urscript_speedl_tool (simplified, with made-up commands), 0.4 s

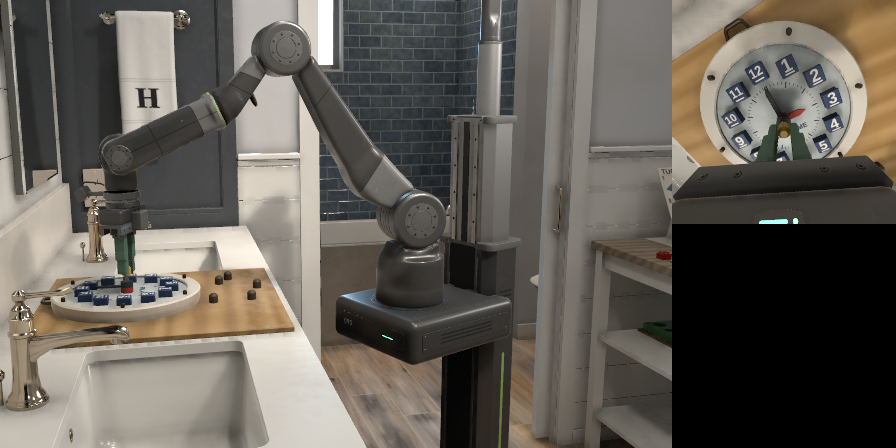R -417 329 1380, 0 100 0, 17 0 99, 17. Base. Camera 1315, 0 17 98, 100 0 0

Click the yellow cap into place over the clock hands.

speedl(in_tool([0.001, -0.001, 0.026, 0.00, 0.00, 0.00]), a=5)
rq_move(254)
set_base([0.000, 0.000, 0.000])
